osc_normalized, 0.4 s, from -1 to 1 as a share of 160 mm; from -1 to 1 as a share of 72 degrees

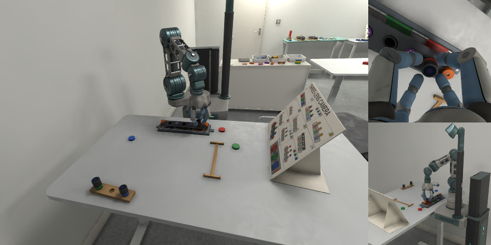R 330 36 66, 0 0 -100, 27 96 0, 40, tips 0 -30 157, 29 0 157, 0 30 157, -30 0 158. Base. Camera 1165 189 568, -82 -23 -52, -23 97 -7

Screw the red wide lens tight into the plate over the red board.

[0.000, 0.003, -0.001, 0.001, 0.002, 0.622, 0.51, 0.000, 0.000, 0.000, 0.000, 0.000, 0.000, 0.000, 0.000, 0.000, 0.000, 0.000, 0.000, 0.000, 0.000, 0.000]
